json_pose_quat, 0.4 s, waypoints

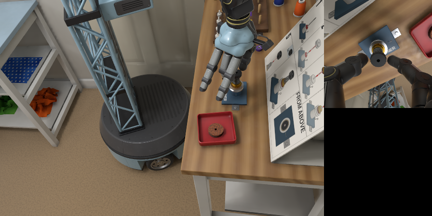R 340 -565 107, 0 -1 -100, -85 -52 0, 37, tips 0 -32 176, 30 119 162, 0 29 178, -30 121 161. Camera 74 -1185 767, 1 65 -76, 96 -22 -17
{"arm": {"position": [0.340, -0.565, 0.107], "rotation": [0.002, 0.873, -0.488, 0.003], "gripper": 0.037, "thumb": [0.000, -0.032, 0.176], "index": [0.030, 0.119, 0.162], "middle": [0.000, 0.029, 0.178], "ring": [-0.030, 0.121, 0.161]}}

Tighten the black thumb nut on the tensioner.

{"arm": {"position": [0.340, -0.565, 0.108], "rotation": [0.002, 0.996, -0.093, 0.002], "gripper": 0.038, "index": [0.030, 0.124, 0.157], "ring": [-0.030, 0.125, 0.157]}}
